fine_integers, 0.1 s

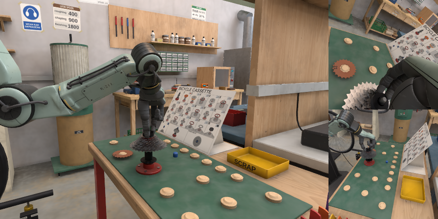R 597 58 143, -1 0 -100, 39 92 0, 31, tips 19 32 148, 31 82 149, 8 81 149, -13 49 73. Base. Camera 456 -625 340, 27 95 -18, 96 -28 0
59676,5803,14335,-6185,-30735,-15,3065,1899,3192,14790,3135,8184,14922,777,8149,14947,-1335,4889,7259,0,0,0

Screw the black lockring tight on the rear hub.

59601,5827,14326,-11588,-29227,-21,1544,2199,5892,13990,2935,6784,14622,777,6649,14447,-1335,4989,7047,2,-1,0
